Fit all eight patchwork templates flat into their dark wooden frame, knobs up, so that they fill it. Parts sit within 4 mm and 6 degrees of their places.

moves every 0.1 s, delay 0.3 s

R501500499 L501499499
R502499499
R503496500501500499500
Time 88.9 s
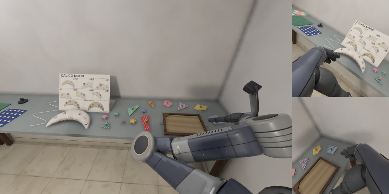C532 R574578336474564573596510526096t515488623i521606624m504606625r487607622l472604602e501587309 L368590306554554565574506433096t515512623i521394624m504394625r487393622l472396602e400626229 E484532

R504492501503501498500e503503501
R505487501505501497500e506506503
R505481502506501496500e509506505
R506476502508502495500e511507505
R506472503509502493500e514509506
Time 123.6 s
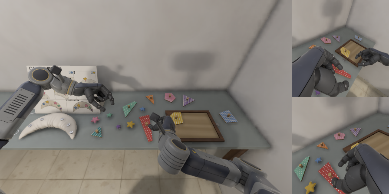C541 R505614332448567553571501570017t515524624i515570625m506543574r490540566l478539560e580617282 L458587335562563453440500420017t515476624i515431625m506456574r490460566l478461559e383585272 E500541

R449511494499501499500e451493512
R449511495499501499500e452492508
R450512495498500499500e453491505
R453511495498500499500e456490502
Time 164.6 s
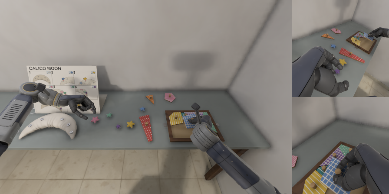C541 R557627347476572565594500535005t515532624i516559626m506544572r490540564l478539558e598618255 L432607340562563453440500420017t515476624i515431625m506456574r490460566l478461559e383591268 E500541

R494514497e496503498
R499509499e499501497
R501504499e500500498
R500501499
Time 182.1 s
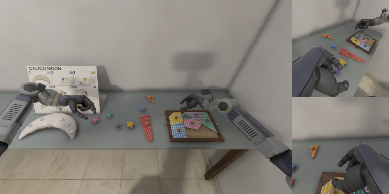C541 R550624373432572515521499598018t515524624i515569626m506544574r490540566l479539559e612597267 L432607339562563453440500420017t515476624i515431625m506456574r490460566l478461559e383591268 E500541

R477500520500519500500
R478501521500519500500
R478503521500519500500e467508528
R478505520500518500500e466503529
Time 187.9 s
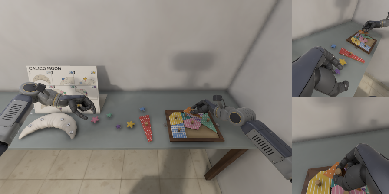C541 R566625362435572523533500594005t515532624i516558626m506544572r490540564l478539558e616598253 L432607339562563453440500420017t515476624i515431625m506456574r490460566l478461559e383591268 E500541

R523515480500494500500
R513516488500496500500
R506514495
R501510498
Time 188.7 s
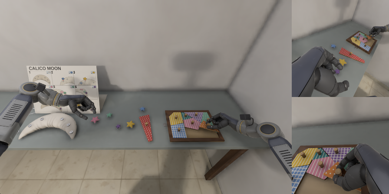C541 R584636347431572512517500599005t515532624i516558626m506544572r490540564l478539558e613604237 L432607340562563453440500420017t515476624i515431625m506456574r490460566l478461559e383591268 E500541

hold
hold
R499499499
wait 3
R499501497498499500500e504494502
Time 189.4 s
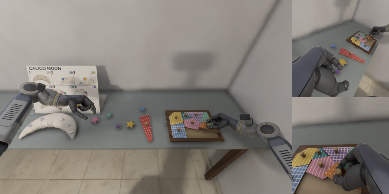C541 R584636347431572512517500599005t515532624i516558626m506544572r490540564l478539558e613604237 L432606340562563453440500420017t515476624i515431625m506456574r490460566l478461559e383591268 E500541

R499503494495498501500
R499504493494499501500
R499504494494499501500
R499504496
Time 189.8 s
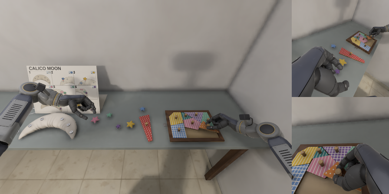C541 R584637346431572509516502599005t515532624i516558626m506544572r490540564l478539558e613603237 L432607340562563453440500420017t515476624i515431625m506456574r490460566l478461559e383591268 E500541

R500504498
R500505498
R500505499
R500504499
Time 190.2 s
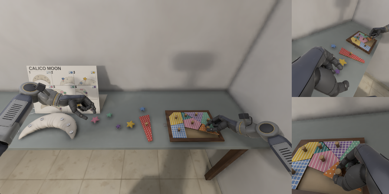C541 R583639344430572504515509598005t515532624i516558626m506544572r490540564l478539558e615602238 L432607340562563453440500420017t515476624i515431625m506456574r490460566l478461559e383591268 E500541

R500503500
R500501501500499500500
R501500502
R501500502500499500500
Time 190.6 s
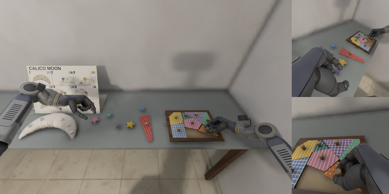C541 R583641344430572504515509598005t515532624i516558626m506544572r490540564l478539558e614603238 L432607340562563453440500420017t515476624i515431625m506456574r490460566l478461559e383591268 E500541

R501500502
R501499502500499499500
R501499502500499499500
R501500503500499500500
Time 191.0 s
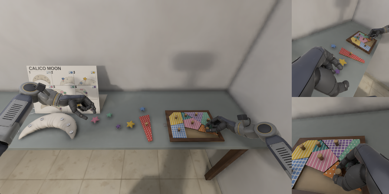C541 R583641345430571502513509599005t515532624i516558626m506544572r490540564l478539558e614603239 L432607340562563453440500420017t515476624i515431625m506456574r490460566l478461559e383591268 E500541

R501500503
R500500501501499500500
hold
hold
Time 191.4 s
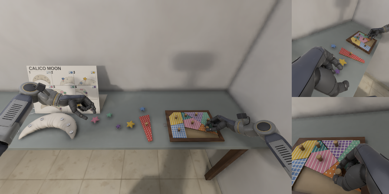C541 R584642346430572501512510599005t515532624i516558626m506544572r490540564l478539558e614603241 L432607340562563453440500420017t515476624i515431625m506456574r490460566l478461559e383591268 E500541

hold
R500499499t500501500i500499500 L506504502501500500500
Rt499500500i500499500 L515508506501499501500
R500498499t500498500i500501500 L526515510502498502500
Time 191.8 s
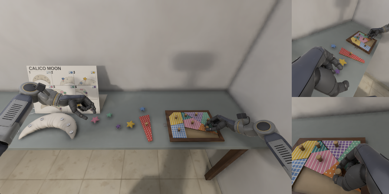C541 R584642347430572501511509599004t515532624i516558626m506544572r490540564l478539558e614603242 L432607339562563453440500420017t515476624i515431625m506456574r490460566l478461559e383591268 E500541

Rt500497500i500503500 L534521514502497503500e509508509
R501495499t500496500i499505500 L539524517503497503500e511508513
R500492499t500493500i499510500m500500501r500500501 L541524518503496503500e513509514
R500485499t500496500l500500501 L541524518503496504500e515509515
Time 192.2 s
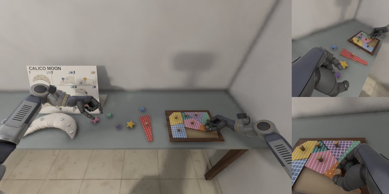C541 R584641347430572501511509599006t515530625i516559626m506544572r490540564l478539558e614603242 L441612343562565456442500419017t515476624i515431625m506456574r490460566l478461559e385593270 E500541

R500477499m500500502 L537523516503496504500e515507515
R500468499r500500501l501500502 L528517512502497502500e512505511
R499462499501501501500 L518510507502498501500
R499456499501502502500e510482500 L508505503
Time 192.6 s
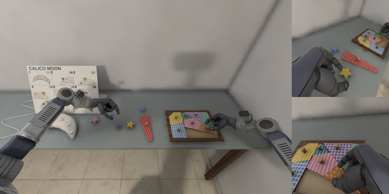C541 R584637346430572501511509599017t515524625i515568626m506544573r490540565l478539558e615601242 L458623352560570461445500416017t515476624i515431625m506456574r490460566l478461559e390597276 E500541

R500453499502502503500e510480499
R500459498505503505500 L499499499500499500500
R500468498506505506500
R500480498505505506500
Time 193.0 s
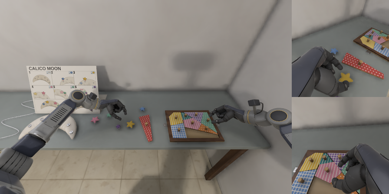C541 R584619347429571504513508599017t515524625i515569626m506544574r490540566l479539560e619594241 L465627355559572464447501415017t515476624i515431625m506456574r490460566l478461559e394598279 E500541

R500489498504504504500
R500495499503502502500
hold
hold
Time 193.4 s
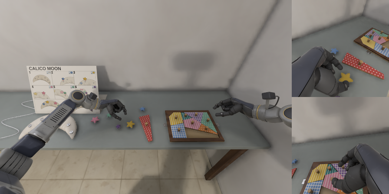C541 R584607347425564514519502598017t515524625i515569626m506544574r490540566l479539560e619593238 L465627355560572464448501415017t515476624i515431625m506456574r490460566l478461559e394599279 E500541

hold
R505505497500501499500
R512511496499503498500
R521519494499506497500e498503490
R529527492499507495500e496505487
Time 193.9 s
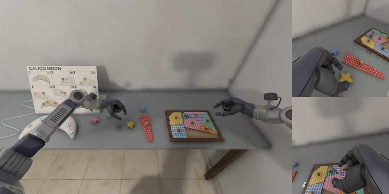C541 R584606347424563516520500598017t515524625i515569626m506544574r490540566l479539560e619594237 L465627355560572464448501415017t515476624i515431625m506456574r490460566l478461559e394599279 E500541

R533530491499508495500e494508487
R531528492499508495500e495507490
R524522494499506496500
R516514496499504497500
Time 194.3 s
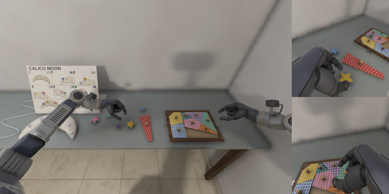C541 R593615345429567520528500596017t515524625i515569626m506544574r490540566l479539560e617596232 L465627355560572464448501415017t515476624i515431625m506456574r490460566l478461559e394598279 E500541

R507506498
hold
R499499499
hold
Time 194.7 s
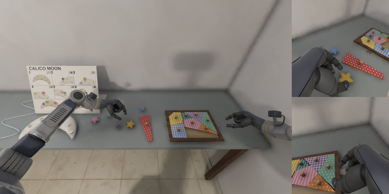C541 R605625343435571526536500593017t515524625i515569626m506544574r490540566l479539560e615599228 L465627355560572464448501415017t515476624i515431625m506456574r490460566l478461559e393598279 E500541

R498500499
R494502500
R487505501
R477509502
R470513503500500499500e497505501
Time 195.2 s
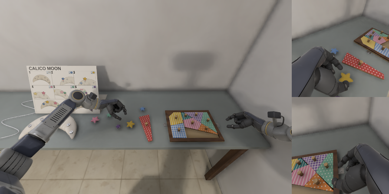C541 R605626343435572526537500593017t515524625i515569626m506544574r490540566l479539560e615599228 L465627355560572464448501415017t515476624i515431625m506456574r490460566l478461559e393598279 E500541

R468515504e497504502
R470516503
R477515502
R485514501
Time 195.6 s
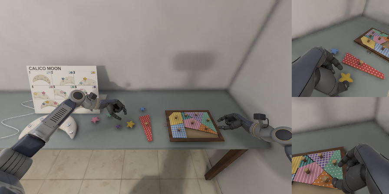C541 R594631344436572525537500593017t515524625i515569626m506544574r490540566l479539560e614601228 L465627355560572464448501415017t515476624i515431625m506456574r490460566l478461559e394599279 E500541

R491512500
R494511500
R496508500
R498505500
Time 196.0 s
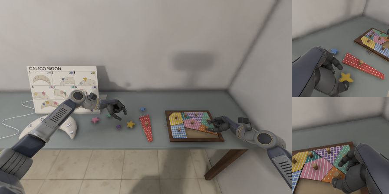C541 R585638345435572526537500593017t515524625i515569626m506544574r490540566l479539560e611605229 L465628355560572464448501415017t515476624i515431625m506456574r490460566l478461559e394599279 E500541

R499502499
hold
hold
hold
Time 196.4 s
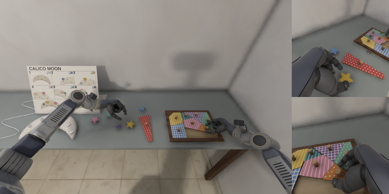C541 R584641345435572526537500593017t515524625i515569626m506544574r490540566l479539560e610607229 L465628355560572464448501415017t515476624i515431625m506456574r490460566l478461559e394599279 E500541

R500501500t500506500i500492500
R501501500
Rt500506500i501492500
Rt500505500i501492500
Rt500505500i501492500
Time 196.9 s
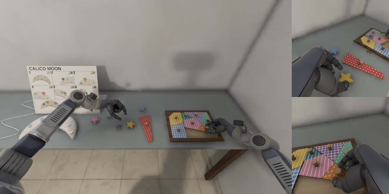C541 R584642346436572526537500593013t515527625i515565626m506544574r490540566l479539560e610607229 L465627355560572464448501415017t515476624i515431625m506456574r490460566l478461559e394599279 E500541

R499500499t500501500i500495499
Rt500503499i501495498m500500499r500500499l500500499
Ri501496498m500500498
R500499500500499500500i501499498r500501498l500500498
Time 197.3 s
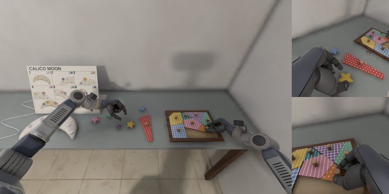C541 R584642346436572526537500593005t515531625i516559627m506544574r490540566l479539560e610607229 L465627355560572464448501415017t515476624i515431625m506456574r490460566l478461559e394599279 E500541

R501499501500498500500t501505499i500500499
R501499501500498500500
Rm500500499
hold
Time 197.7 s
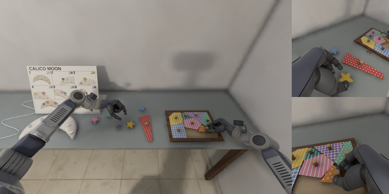C541 R584642346435572525536500593004t514530625i516555626m506544572r490540564l479539558e610607230 L465627355560572464448501415017t515476624i515431625m506456574r490460566l478461559e394599279 E500541

hold
R500499499
R501499500
hold
hold
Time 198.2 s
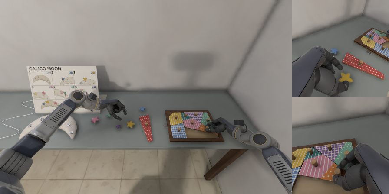C541 R584642346435572524534500594004t515531625i516556626m506544571r490541564l479539558e610607231 L465627355560572464448501415017t515476624i515431625m506456574r490460566l478461559e394599279 E500541

R500499499
hold
hold
Rt500502500i500499500 L499500500
Rt499500500i500499500
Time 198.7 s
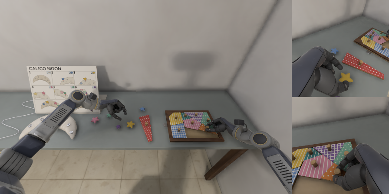C541 R585642346435572524534500594004t515531625i516556626m506544571r490541564l479539558e610607231 L465628355560572464448501415017t515476624i515431625m506456574r490460566l478461559e394599279 E500541

R500499499t500498500i500501500
R500498499t500497500i500503500
R500495499t500496500i499504500 L500500500500500501500
R500492499t500493500i499510500m500500501r500500501l500500501e506493502
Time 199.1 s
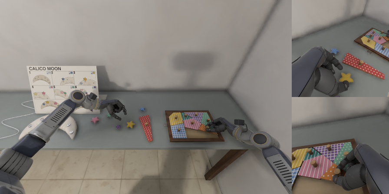C541 R585642346435572524534500594005t515531625i516557626m506544571r490541564l479539558e610607231 L465628355560572464448501415017t515476624i515431625m506456574r490460566l478461559e394599279 E500541

R500486500t500493499i499510499m500500502 L499499499
R499479500t500498499r500500502l500500501
R499471499l500500501
R500465499m500500501
